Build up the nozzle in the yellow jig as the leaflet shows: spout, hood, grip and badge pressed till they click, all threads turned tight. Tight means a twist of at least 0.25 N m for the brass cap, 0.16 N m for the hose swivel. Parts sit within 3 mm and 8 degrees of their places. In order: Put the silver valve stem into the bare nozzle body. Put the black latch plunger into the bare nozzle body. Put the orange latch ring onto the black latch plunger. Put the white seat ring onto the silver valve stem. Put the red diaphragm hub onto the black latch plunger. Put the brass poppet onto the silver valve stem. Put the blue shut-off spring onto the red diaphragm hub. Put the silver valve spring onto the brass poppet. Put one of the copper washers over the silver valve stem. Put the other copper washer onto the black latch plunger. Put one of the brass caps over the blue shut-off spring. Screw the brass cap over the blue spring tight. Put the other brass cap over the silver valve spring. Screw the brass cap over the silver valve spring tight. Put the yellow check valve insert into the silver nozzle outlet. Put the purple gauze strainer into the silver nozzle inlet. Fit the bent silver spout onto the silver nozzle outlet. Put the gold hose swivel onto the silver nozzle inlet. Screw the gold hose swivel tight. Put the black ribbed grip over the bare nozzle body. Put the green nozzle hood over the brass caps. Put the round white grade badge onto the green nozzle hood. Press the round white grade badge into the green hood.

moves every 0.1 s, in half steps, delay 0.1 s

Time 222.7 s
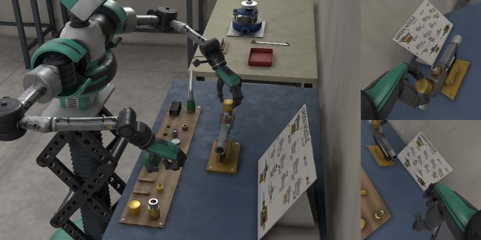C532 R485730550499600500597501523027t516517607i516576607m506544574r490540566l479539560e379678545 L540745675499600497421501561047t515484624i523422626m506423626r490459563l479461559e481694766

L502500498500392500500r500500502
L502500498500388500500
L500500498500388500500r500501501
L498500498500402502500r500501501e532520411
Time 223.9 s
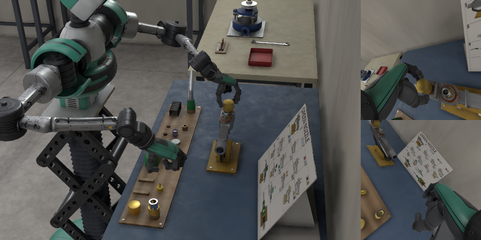C532 R485730550499600500597501523027t516517607i516576607m506544574r490540566l479539560e379678545 L540745674503600498411502454046t515484624i523423626m506424626r490460566l478461560e490701745

L500500502500516500500t500495500i500506500m500506500
L500500502500550500500t500496500i500506500m500500499
L500500502500586500500t500496500i500506500
L498500502500606500500t500490498i500505499m500506498r500500499l501500499e465474585
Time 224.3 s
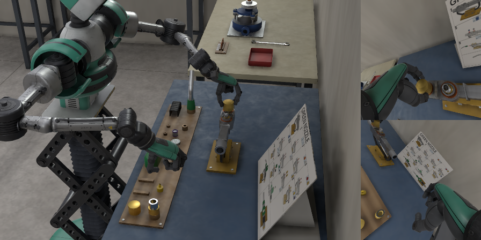C532 R485730549499600500597501523027t516517607i516576607m506544574r490540566l479539560e379678545 L541745674502600497403502477037t516480625i524428626m506427625r490460566l478461560e488701749

L499500504500610500500t501478494i499510497m499513496r500500497l501500497
L499500504500608500500t502469490i498515495m499517495
L501498504500604500500r500500497e482474539
L503498503500600498500i498517495m500517494r500500497l501500497
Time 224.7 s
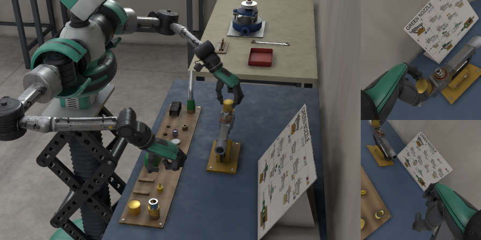C532 R485730550499600500597501523027t516517607i516576607m506544574r490540566l479539560e379678545 L540745674499600497414501551033t516477624i524429625m506428625r490460563l479461557e482696764

L503498503498594498500
L503498503498592500500t500471490m500516495r500500497
L503498503500594500500i498516496r500500497l500500498
L502500502500598500500
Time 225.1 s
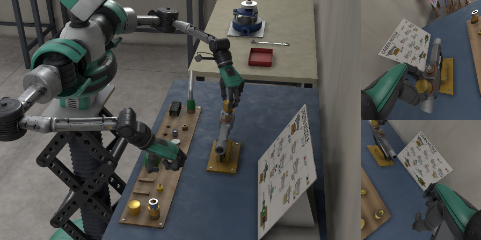C532 R485730549499600500597501523027t516517607i516576607m506544574r490540566l479539560e379678545 L540745675497600498465501594033t517477624i524429625m506429625r490460560l480461554e482694765

L502500502500602500500e542506426
L502500502500608502500m500517494r500499498l500499499
L502500500500610502500
L502502500500610502500e541480375
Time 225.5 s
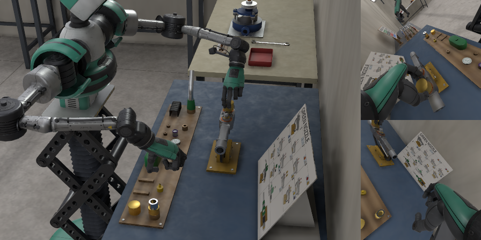C532 R485730550499600500597501523027t516517607i516576607m506544574r490540566l479539560e379678545 L541745675497600500537501593033t517476624i524429625m506428625r491460558l479460553e489695751

L502502500500610500500t499471490r499499499l500499499
L500500500502598500500
L500500498502560502500
Lr500498499l500499499
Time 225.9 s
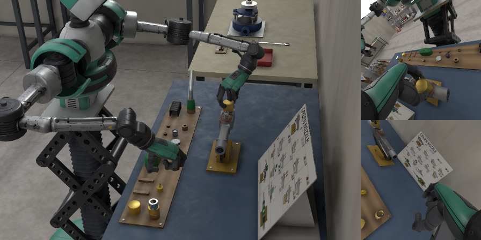C532 R485730549499600500597501523027t516517607i516576607m506544574r490540566l479539560e379678545 L541745675497600502588502547033t516477624i524429625m506429625r490459557l478459552e496691726

L500500500
hold
Lt500481495i499511498m500511497
L500500500500498500500t500495499i500502499m500503499r500501500
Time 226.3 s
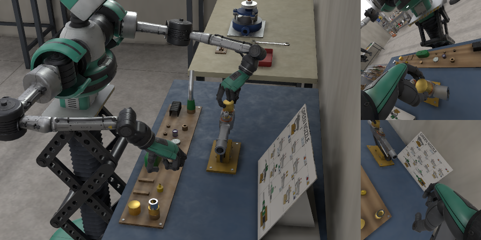C532 R485730550499600500597501523027t516517607i516576607m506544574r490540566l479539560e379678545 L541745675497600502590502544033t515477624i524429625m506428625r490457556l478458551e496691721

L500500500500484500500t500501500i500499500m500499500
L500502502500446500500t500501500i500498500m500499500e494510577
L500500502500410500500t500501500i499498500m500498500
L499498504500392500500t501502500i499498500m500498500
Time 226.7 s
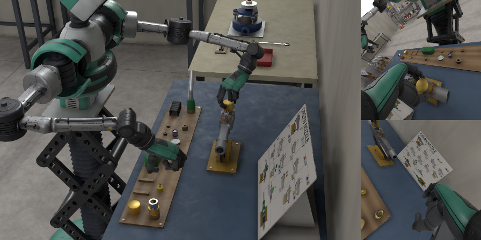C532 R485730549499600500597501523027t516517607i516576607m506544574r490540566l479539560e379678545 L541745674497600502577501564037t515479624i525427626m506427625r490458556l478458551e496692728

L499496504498388500500t501506500i499495500m500494500r500501502l500501502
L498498502498388500500t500505500i500494500m500495500r500501504l500501503e453502618
L498498500498390498500m500497500l501503504
L498498500498396498500t499501500i500499500m500501500r500501506l501501505
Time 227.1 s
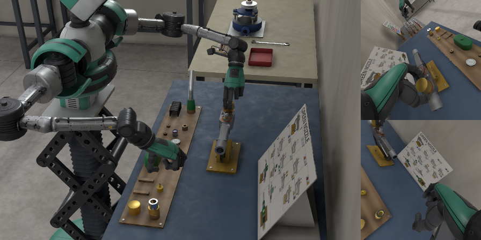C532 R485730550499600500597501523027t516517607i516576607m506544574r490540566l479539560e379679545 L541745675497600500499500600048t516484624i524421625m506421626r490459559l478460554e486694758

L498496500496404499500i500502500
L498498498496410501500r500500504l500500503
R500500500 L498498498498412500500r500500502
L497500496500410500500r500500502l500500502
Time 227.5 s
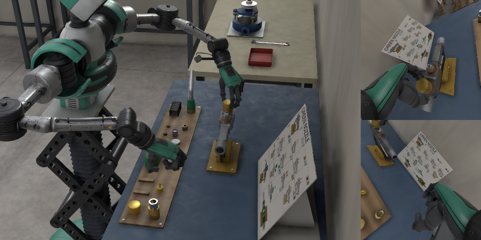C532 R485730550499600500597501523027t516517607i516576607m506544574r490540566l479539560e379679545 L540745675498600497444501583047t515485624i524422625m506423625r490460564l479461558e482691766

L498500498500404500500
L499498496498400500500
L502498498498394500500
L502500498500390500500
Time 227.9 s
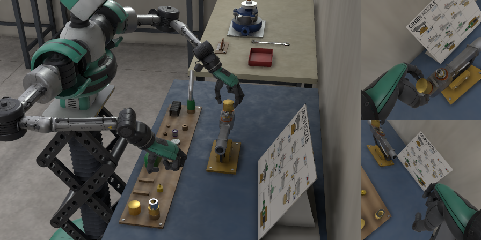C532 R485730550499600500597501523027t516517607i516576607m506544574r490540566l479539560e379679545 L540745674500600496404501529047t515485624i524423625m506423625r490460566l478461559e483693764

L500502498500388500500e541520412
L500500498502398502500
L500498498502436502500
hold
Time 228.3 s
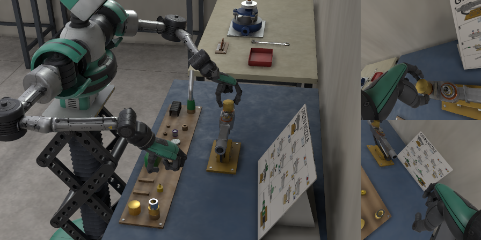C532 R485730549499600500597501523027t516517607i516576607m506544574r490540566l479539560e379679545 L540745674503600497410502456047t515485624i524423625m506423625r490460566l478461559e491697746

hold
hold
hold
Lt500497500i500504500m500504500
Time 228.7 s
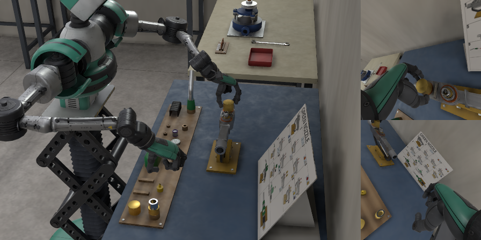C532 R485730550499600500597501523027t516517607i516576607m506544574r490540566l479539560e379679545 L540745674503600498411502454047t515485624i524423625m506423625r490460566l478461559e491697746

L500500500500502500500t500495500i500505500m500505500
L500500500500506500500i500505500m500505500
L498500502500516500500t500496500i500505500m500506500
L498500502500550500500t500496500i500506500m500500499
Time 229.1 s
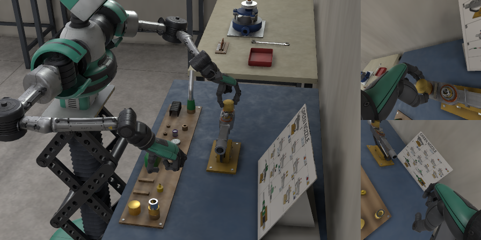C532 R485730549499600500597501523027t516517607i516576607m506544574r490540566l479539560e379679545 L540745674503600498409502459038t515480624i524427626m506427626r490460566l478461559e490697747

L498500502500586500500i500501500e473480573
L498500502500604500500t500496499i499503499m500504499
L498500502500608500500t501484497i499509498m500510498r500499498l501500498
L500498502500608498500t502473492i498516496m500516496r500500497
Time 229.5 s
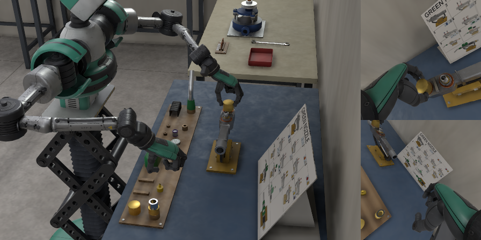C532 R485730550499600500597501523027t516517607i516576607m506544574r490540566l479539560e379678545 L540745675500600497401501515036t516479624i524428626m506427625r490460566l478461559e486694758

L500500502500606500500t502471490i498518495m499516494l501500497e479476537
L500498502500600500500t501470490i498518495m499517494r500500497
L500498502498592498500r500500497l500500498
L500498502498590500500i498518495l500500498
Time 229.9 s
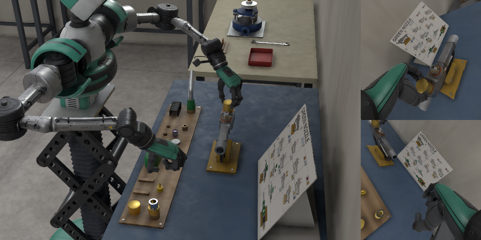C532 R485730549499600500597501523027t516517607i516576607m506544574r490540566l479539560e379678545 L540745675498600498436501577033t516477624i524429625m505429625r490460562l479461556e482690766

L502500502500592500500r500500497l500500498
L502500502500596500500e528514451
L502500502500602500500r500499497l500499498
L502500502500608502500
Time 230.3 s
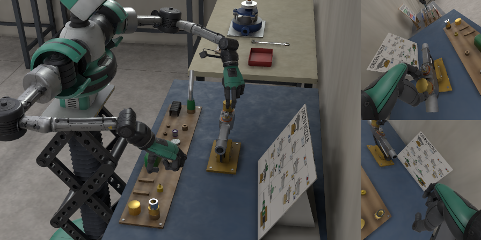C532 R485730549499600500597501523027t516517607i516576607m506544574r490540566l479539560e379678545 L541745675497600499497501600033t516477624i524429625m505429625r491460559l479460554e485693760

L500500502500610502500
L500502500500610502500r499499499l500499498e541482377
L500502500500610502500
L500502500502600500500
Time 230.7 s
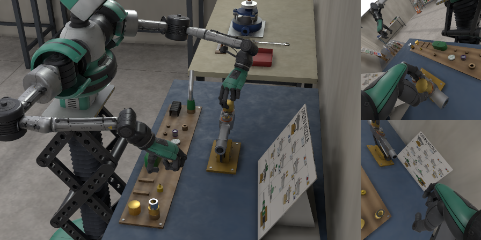C532 R485730549499600500597501523027t516517607i516576607m506544574r490540566l479539560e379678545 L541745675497600501575502567033t516477624i524429625m505429625r490459557l478459551e495691733

L498500500502564500500r500499499
hold
hold
Lt501472491i498517496m500515495r500499499
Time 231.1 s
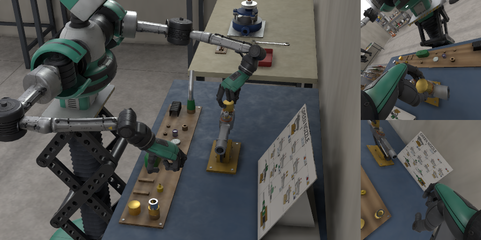C532 R485730549499600500597501523027t516517607i516576607m506544574r490540566l479539560e379678545 L541745674497600502590502543033t515477624i524429625m505429625r490458556l478459551e496690722

L500500502500498502500t500486497i499508498m500508498
L500500502500488500500t501500500i500499500m500501500r500501500
L500502502500452500500t501501500m500499500r500501500e496506566
L501502504500416500500t501501500i500498500m500498500
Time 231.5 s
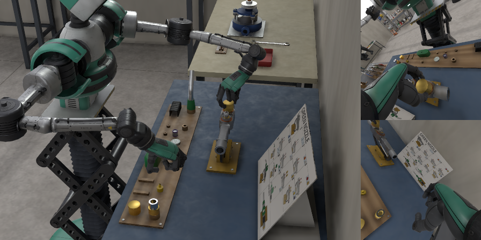C532 R485730549499600500597501523027t516517607i516576607m506544574r490540566l479539560e379678545 L541745674497600502583501555036t515479624i525428626m505428625r490458556l478459551e496690727

L501500504500394500500t501501500i500498500m500498500
L501498504498388500500t501503500i500497500m500497500e463510633
L498496502498388500500t500506500i499495500m500495500r500500503l500501503
L498498500498390500500t499505500i499495500m501495499r500501503
